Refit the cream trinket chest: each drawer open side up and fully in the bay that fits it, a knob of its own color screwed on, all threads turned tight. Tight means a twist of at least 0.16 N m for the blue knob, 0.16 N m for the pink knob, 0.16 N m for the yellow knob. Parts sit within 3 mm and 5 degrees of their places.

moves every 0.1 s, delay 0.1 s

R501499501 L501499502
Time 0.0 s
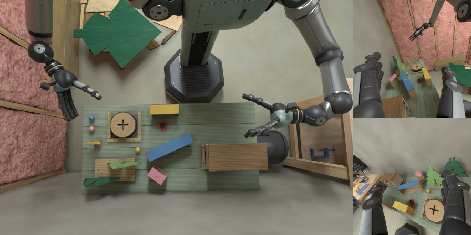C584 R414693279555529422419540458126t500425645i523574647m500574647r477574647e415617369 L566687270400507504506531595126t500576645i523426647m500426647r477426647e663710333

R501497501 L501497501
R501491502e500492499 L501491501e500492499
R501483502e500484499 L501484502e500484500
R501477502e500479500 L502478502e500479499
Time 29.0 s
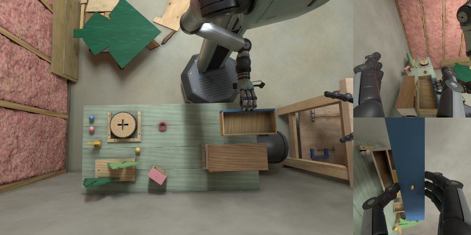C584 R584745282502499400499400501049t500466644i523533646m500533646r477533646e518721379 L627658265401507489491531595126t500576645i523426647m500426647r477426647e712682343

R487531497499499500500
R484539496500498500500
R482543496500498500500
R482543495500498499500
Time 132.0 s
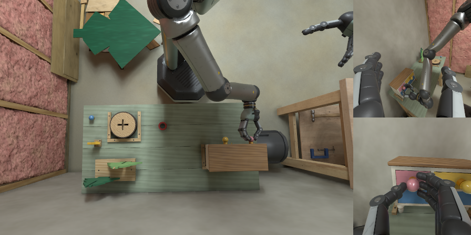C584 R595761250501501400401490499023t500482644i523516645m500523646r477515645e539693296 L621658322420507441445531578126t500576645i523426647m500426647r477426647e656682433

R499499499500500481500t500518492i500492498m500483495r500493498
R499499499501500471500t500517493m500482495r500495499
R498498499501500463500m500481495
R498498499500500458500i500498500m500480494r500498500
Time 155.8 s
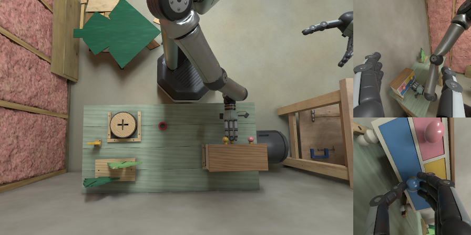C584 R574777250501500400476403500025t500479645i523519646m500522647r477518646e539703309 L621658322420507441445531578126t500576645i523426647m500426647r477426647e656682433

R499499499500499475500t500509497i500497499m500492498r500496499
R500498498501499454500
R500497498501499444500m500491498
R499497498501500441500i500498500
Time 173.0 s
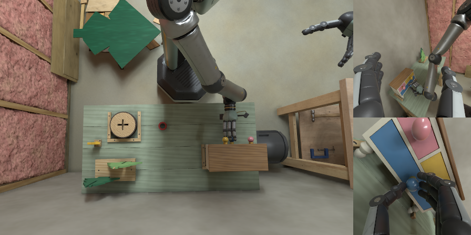C584 R575777250502501400464407499026t500479645i523519646m500523647r477519646e538703307 L621658322420507441445531578126t500576645i523426647m500426647r477426647e656682433

R498498500501500451500t500507497i500498499m500492498r500498499
R498498500501500448500
R498499500501500448500t500507498r500497500
R499499500501500449500i500498500m500493498
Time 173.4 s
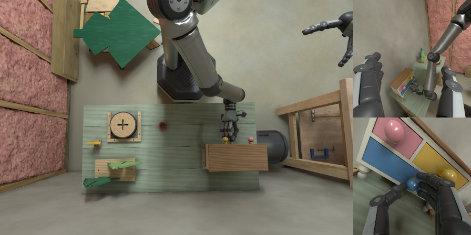C584 R575777250501500400413451499023t500481644i523517645m500522647r477517645e533701300 L621658322420507441445531578126t500576645i523426647m500426647r477426647e656682433

R499499500501500449500m500492498
R498499500501499449500
R498499500500499448500i500499500m500491498
R498499500501500449500t500507498r500499500
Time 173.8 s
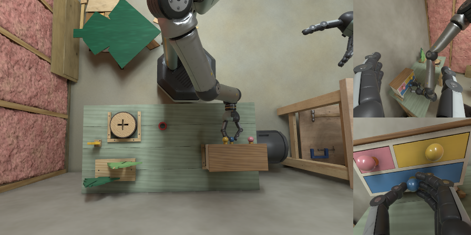C584 R575777250501500400404527499023t500481644i523516645m500522647r477516646e531699296 L621658322420507441445531578126t500576645i523426647m500426647r477426647e656682433

R498499500501500449500
R499499500501499449500t500505499m500494499
R499499500501499449500t500502500m500498500
R499500499501500456500t500500499i500501500m500501500r500501500
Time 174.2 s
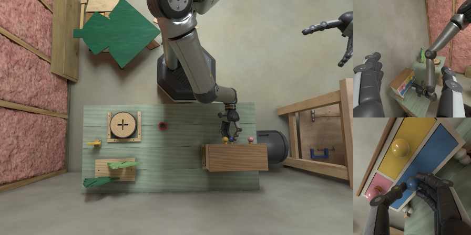C584 R575776250501501400450587500023t500481644i523515645m500522647r477515646e529698294 L621658322420507441445531578126t500576645i523426647m500426647r477426647e656682433

R499500499500500492500t500499500r500502500
R499500500499500531500i500502500m500501499
R499500500499500549500t500499500i500502500m500501500r500503500
R499499500499500552500t500497500i500504500m500503500r500504500
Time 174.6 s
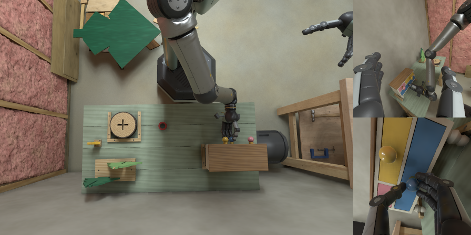C584 R575777250501500400446584500026t500479644i523516645m500523647r477516646e530698294 L621658322420507441445531578126t500576645i523426647m500426647r477426647e656682433

R499499500499500552500t500493500i500508501m500506500r500509501
R499500501499500551500t500493500i500508501m500505500
R499500501499501551500t500495500i500507501m500502500r500507501e505504507
R499499501499501552500
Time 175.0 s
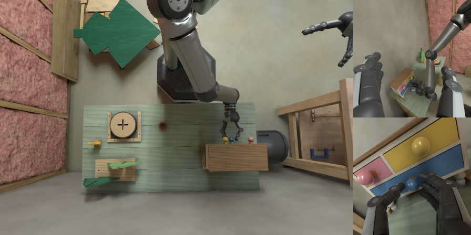C584 R575777250502500400402522498037t500473645i523524646m500528647r477524646e531700297 L621658322420507441445531578126t500576645i523426647m500426647r477426647e656682433

R498499500499500552500m500499500
R499499500499500552500t500501500i500499500m500498500r500498500
R499499500499501551500t500505500i500496500m500495500r500495500
R499500501499501551500t500508500m500495500
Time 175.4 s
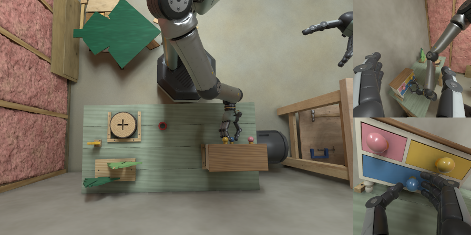C584 R575777250502500400416446498037t500472645i523526646m500527647r477526647e534702301 L621658322420507441445531578126t500576645i523426647m500426647r477426647e656682433

R498500501499500550500t500504500i500496500m500495500r500495500
R498499501499500547500t500504500i500496500m500495500r500495500
R498498501499501529500t500504500i500496500m500499499r500495500
R499499501500501510500i500496500
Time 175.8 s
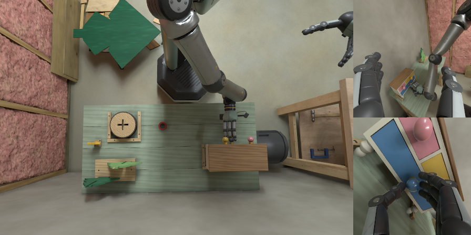C584 R575777250502500400472404499027t500478645i523521646m500522647r477520647e539703308 L621658322420507441445531578126t500576645i523426647m500426647r477426647e656682433

R499499500t500501500i500501500m500498499r500500499
Rt500504498i500500499m500495499r500499499
Rt500508497i500498499m500493499r500497499
R498499500500500496500t500515494i500493498m500490498r500493498
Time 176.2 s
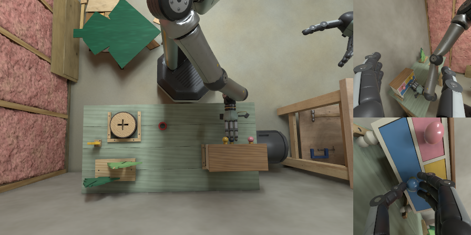C584 R575777250501500400476403499025t500479644i523519646m500522646r477518646e540703308 L621658322420507441445531578126t500576645i523426647m500426647r477426647e656682433

R498499499500500490500t500519491i500491497m500487496r500491497
R499499499500500481500t500518492
R499499499500500472500t500518492i500494498m500483495r500494498
R499499499501500463500t500517493
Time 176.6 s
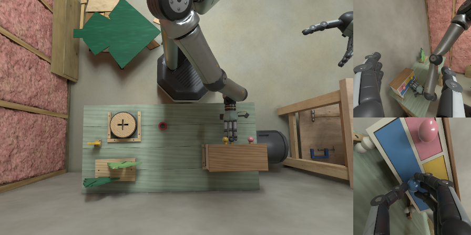C584 R575777250501500400456410500022t500484643i523511643m500523647r477509643e538703306 L621658322420507441445531578126t500576645i523426647m500426647r477426647e656682433

R499499499501500458500i500497500m500481495
R499498499501499457500m500480494r500498500
R499498499501499456500i500498500m500479494
R498498499501499455500
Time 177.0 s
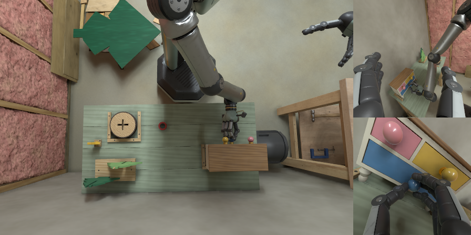C584 R575777250501500400412452499021t500485643i523508643m500524647r477506643e534701301 L621658322420507441445531578126t500576645i523426647m500426647r477426647e656682433

R498498499501499457500
R498498499501499464500
R498498499500499472500
R498499499500500476500
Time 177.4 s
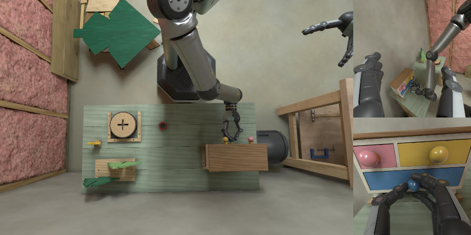C584 R575776250501501400400508499021t500484643i523507643m500524647r477505643e532700297 L621658322420507441445531578126t500576645i523426647m500426647r477426647e656682433

R498499499500500476500
R498499499500499477500
R498499499500499477500
R498499499501499477500
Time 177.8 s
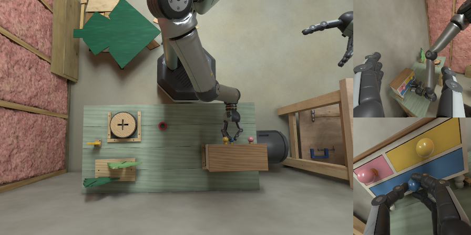C584 R575776250501500400409542500021t500485643i523507643m500524647r477505643e531699296 L621658322420507441445531578126t500576645i523426647m500426647r477426647e656682433

R498499499500499477500t500517493m500478493r500499500
R498499499500499477500
R498500499500499477500
R498500499500499477500
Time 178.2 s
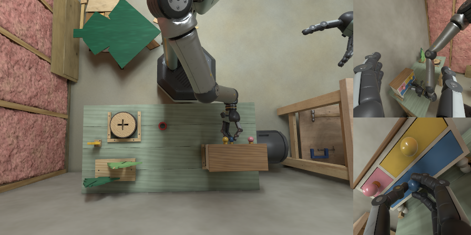C584 R575776250501500400426567500021t500485644i523507643m500524647r477505643e530698294 L621658322420507441445531578126t500576645i523426647m500426647r477426647e656682433

R498500499500499477500
R498500499500500477500
R498500499500500477500
R498500499500499477500
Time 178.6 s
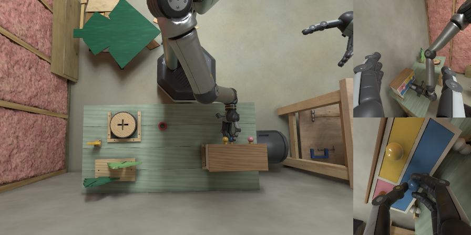C584 R575776250501500400454589500021t500484644i523507643m500524647r477504643e529698294 L621658322420507441445531578126t500576645i523426647m500426647r477426647e656682433

R498500499501499477500
R498500499501499480500
R499500499500500483500
R499500499500500484500
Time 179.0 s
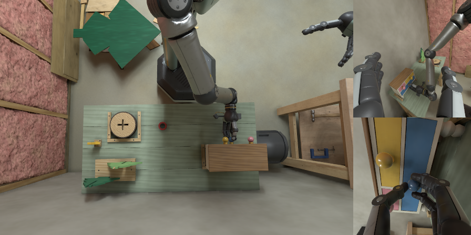C584 R574776250501501400484599501021t500484644i523507643m500523647r477504643e529697293 L621658322420507441445531578126t500576645i523426647m500426647r477426647e656682433

R499499500500500503500
hold
Ri500498500m500476493r500499500
hold
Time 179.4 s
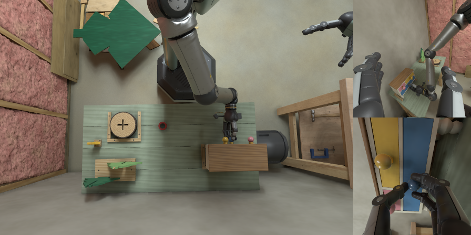C584 R575776250501501400486599501021t500485644i523506643m500524647r477504643e529697292 L621658322420507441445531578126t500576645i523426647m500426647r477426647e656682433

hold
R498500498499499492500
R497501497499499486500
R497500497500500483500
R499500500500500500500
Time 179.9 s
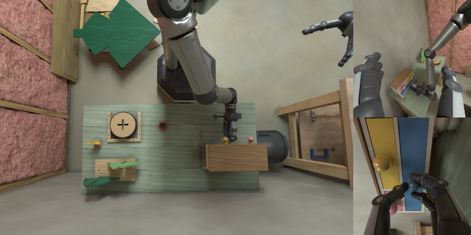C584 R574776250502501400496600500022t500484644i523505643m500524648r477503643e529697293 L621658322420507441445531578126t500576645i523426647m500426647r477426647e656682433

R498500500
Rt500518492m500476491r500499499
hold
hold
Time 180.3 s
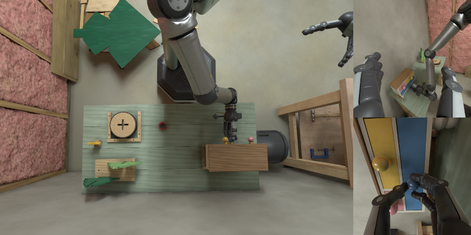C584 R575776250502501400496600501021t500484644i523505643m500523648r477503642e529697293 L621658322420507441445531578126t500576645i523426647m500426647r477426647e656682433

Rt500518493m500479493
R497500499t500509497m500488497
R497500498t500500499m500499500
R496501498t500500499i500501500m500501500r500501500
R496502499t500499499r500502500
R496501501499501500500i500502500m500501500
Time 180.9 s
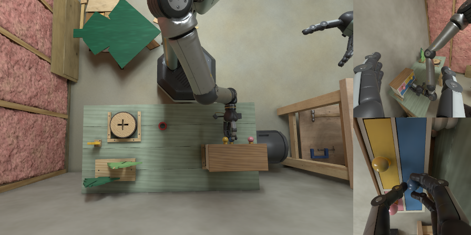C584 R575776250502501400496600501025t500482644i523505643m500525648r477503642e529697293 L621658322420507441445531578126t500576645i523426647m500426647r477426647e656682433

R496501504t500500499i500503501m500502500r500503501
R497500510t500497500i500507501m500505500r500507502
R498500514t500492500i500515502m500507499r500517503
R499500510t500487501i500519503m500508499r500521504
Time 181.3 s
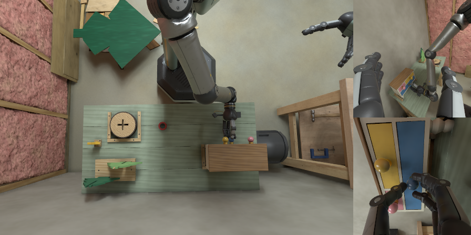C584 R574776253501500400496600500033t500478644i523512644m500529648r477510643e529698294 L621658322420507441445531578126t500576645i523426647m500426647r477426647e656682433

Ri500518503m500507499r500519503
R500499501i500512502m500504500r500513502
Rt500497500m500501500
Ri500503500m500498500
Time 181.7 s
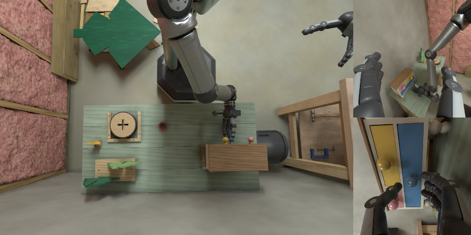C584 R574777254501500400496600500049t500468645i523529647m500535647r477529647e529699294 L621658322420507441445531578126t500576645i523426647m500426647r477426647e656682433

Rm500497500
Rm500497500
R500499500
hold
hold
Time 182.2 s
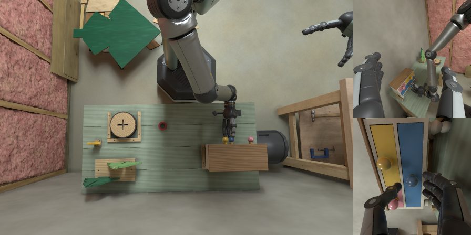C584 R574776254501500400496600500046t500468645i523530646m500532647r477530647e530699294 L621658322420507441445531578126t500576645i523426647m500426647r477426647e656682433

hold
R498497508t500498500i500502500m500501500r500502500
R498495516
R498493521t500496500i500504500m500503500r500504500
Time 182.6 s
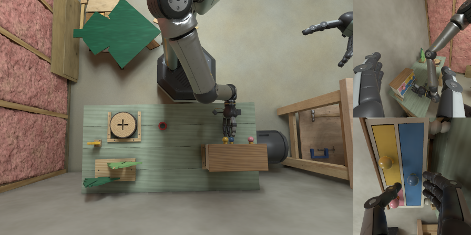C584 R574776257501500400496600500048t500467645i523532646m500532647r477531647e530698294 L621658322420507441445531578126t500576645i523426647m500426647r477426647e656682433

R499492523t500499500i500501500m500501500r500502500
R499492524t500496500i500504500m500504500r500504500
R499493523t500498500i500501500m500501500r500501500
R498495516500499500500t500495500i500505500m500504500r500504500
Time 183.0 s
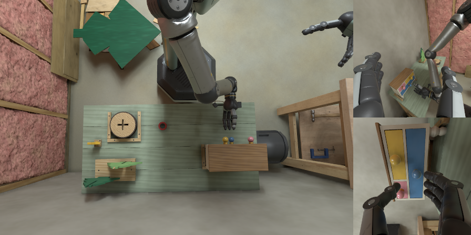C584 R574773266501500400496600500052t500464645i523534646m500534647r477534647e530698294 L621658322420507441445531578126t500576645i523426647m500426647r477426647e656682433

Re504498501
R499500500500500500500i500503500r500503500
hold
hold
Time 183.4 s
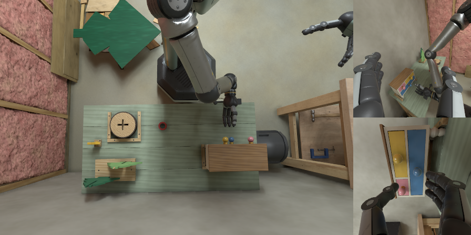C584 R574772269502501400496600500058t500461645i523538646m500537647r477537647e531698295 L621658322420507441445531578126t500576645i523426647m500426647r477426647e656682433

R498499500
hold
hold
hold
hold
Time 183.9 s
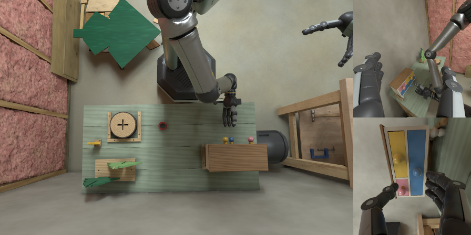C584 R574772269502501400496600500059t500460645i523538646m500537647r477537647e531698295 L621658322420507441445531578126t500576645i523426647m500426647r477426647e656682433

hold
R499499500
hold
hold
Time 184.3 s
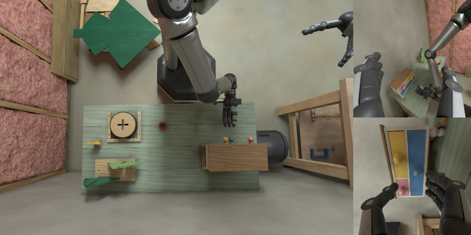C584 R574772269502501400496600500059t500460645i523538646m500537647r477537647e531698295 L621658322420507441445531578126t500576645i523426647m500426647r477426647e656682433

hold
hold
hold
hold
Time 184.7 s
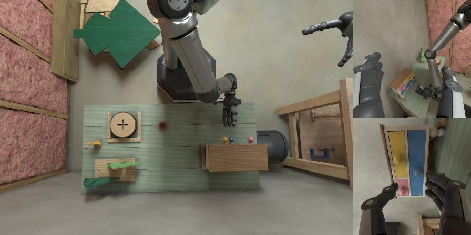C584 R574772269502501400496600500059t500460645i523538646m500537647r477537647e531698295 L621658322420507441445531578126t500576645i523426647m500426647r477426647e656682433

done
